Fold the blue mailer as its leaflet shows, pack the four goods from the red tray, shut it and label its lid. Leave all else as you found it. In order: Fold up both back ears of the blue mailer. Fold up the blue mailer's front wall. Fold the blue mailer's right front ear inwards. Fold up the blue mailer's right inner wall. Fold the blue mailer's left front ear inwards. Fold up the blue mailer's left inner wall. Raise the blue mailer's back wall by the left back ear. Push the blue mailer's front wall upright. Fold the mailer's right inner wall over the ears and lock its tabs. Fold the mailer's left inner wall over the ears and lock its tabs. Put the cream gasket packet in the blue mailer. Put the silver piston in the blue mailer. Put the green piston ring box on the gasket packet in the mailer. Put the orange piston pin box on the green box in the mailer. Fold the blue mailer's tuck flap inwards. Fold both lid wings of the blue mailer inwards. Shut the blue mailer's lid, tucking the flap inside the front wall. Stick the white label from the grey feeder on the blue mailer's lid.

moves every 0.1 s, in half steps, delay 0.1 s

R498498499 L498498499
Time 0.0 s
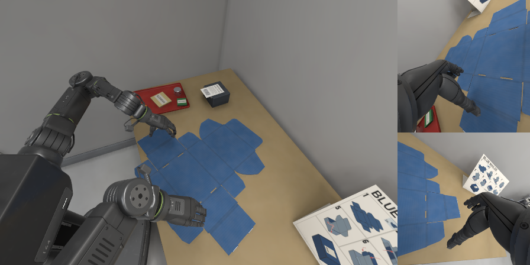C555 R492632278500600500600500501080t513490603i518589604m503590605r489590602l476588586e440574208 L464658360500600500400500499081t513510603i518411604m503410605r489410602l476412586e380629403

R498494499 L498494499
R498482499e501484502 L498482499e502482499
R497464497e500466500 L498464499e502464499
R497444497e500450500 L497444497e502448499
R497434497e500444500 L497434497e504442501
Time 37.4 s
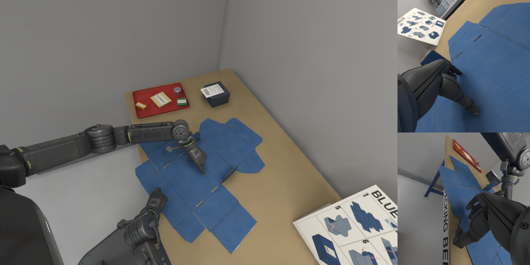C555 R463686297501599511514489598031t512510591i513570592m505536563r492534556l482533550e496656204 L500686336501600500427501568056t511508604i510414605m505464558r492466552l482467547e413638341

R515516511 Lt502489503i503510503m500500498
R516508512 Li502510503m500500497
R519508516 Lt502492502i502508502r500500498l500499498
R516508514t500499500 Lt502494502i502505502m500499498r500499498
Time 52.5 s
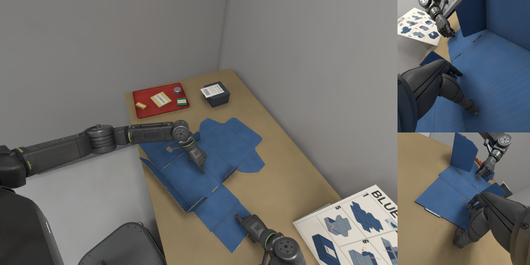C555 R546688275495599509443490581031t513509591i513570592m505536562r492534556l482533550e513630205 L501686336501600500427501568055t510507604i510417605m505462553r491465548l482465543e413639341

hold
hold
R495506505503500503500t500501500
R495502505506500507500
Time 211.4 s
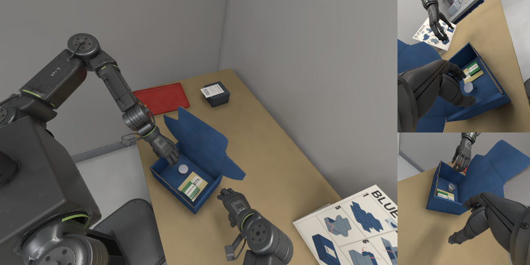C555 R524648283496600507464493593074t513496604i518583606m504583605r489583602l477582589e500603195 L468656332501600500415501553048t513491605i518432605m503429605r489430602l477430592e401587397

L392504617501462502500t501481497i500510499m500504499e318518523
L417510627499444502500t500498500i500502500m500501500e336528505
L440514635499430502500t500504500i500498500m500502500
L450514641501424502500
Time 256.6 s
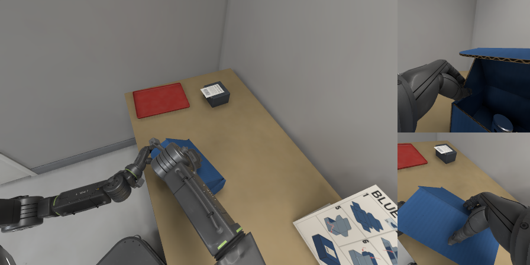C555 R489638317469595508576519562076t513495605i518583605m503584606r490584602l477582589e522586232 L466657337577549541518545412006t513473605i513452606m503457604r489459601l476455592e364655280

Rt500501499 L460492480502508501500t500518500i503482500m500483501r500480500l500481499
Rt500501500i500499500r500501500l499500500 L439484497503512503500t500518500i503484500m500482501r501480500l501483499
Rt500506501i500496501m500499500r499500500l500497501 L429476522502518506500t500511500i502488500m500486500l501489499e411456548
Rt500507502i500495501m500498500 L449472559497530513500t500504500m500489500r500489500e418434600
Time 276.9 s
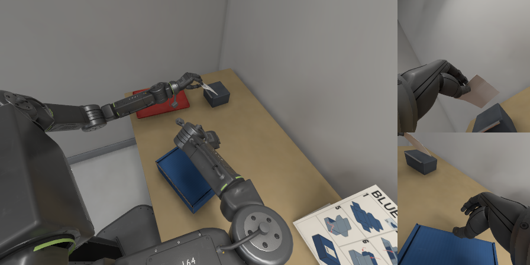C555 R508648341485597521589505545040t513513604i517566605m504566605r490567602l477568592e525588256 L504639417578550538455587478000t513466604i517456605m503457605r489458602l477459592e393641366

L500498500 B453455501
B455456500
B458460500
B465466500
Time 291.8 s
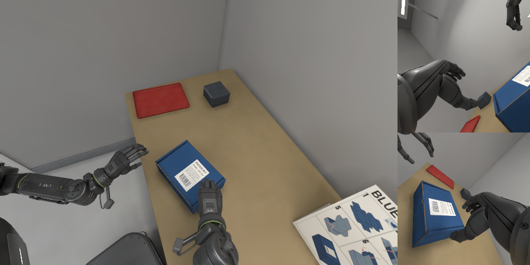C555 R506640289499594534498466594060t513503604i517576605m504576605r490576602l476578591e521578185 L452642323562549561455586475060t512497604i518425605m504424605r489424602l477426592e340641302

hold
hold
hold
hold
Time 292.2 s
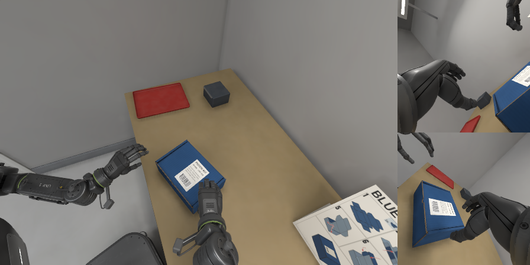C555 R506640289499594534498466594060t513503604i517576605m504576605r490576602l476578591e521578185 L452642323562549561455586475060t512497604i518425605m504424605r489424602l477426592e340641302

hold
hold
hold
hold
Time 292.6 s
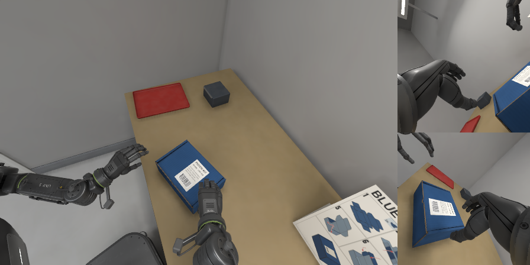C555 R506640289499594534498466594060t513503604i517576605m504576605r490576602l476578591e521578185 L452642323562549561455586475060t512497604i518425605m504424605r489424602l477426592e340641302

done
